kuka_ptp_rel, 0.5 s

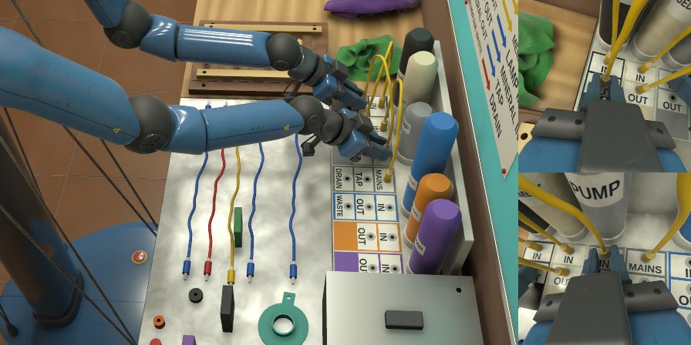R joints -27 33 43 -19 -28 25, 712 70 57, 74 20 -65, 27 -96 0, 22. L joints -3 11 77 -9 -38 11, 669 210 57, 76 6 -65, 8 -100 0, 17. Torso joints 786. Base. Camera 528 -812 1111, -5 61 -79, 100 6 -2

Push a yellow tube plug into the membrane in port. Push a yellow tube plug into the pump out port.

R: PTP_REL {A1 -0.09, A2 -1.83, A3 3.98, A4 1.37, A5 -2.16, A6 -1.77}
R: GRIP(24.0)
L: PTP_REL {A1 0.01, A2 -1.02, A3 1.95, A4 0.39, A5 -1.08, A6 -0.68}
L: GRIP(24.1)
SET_base({forward -0.3, left 0.0, turn_left 0.00})
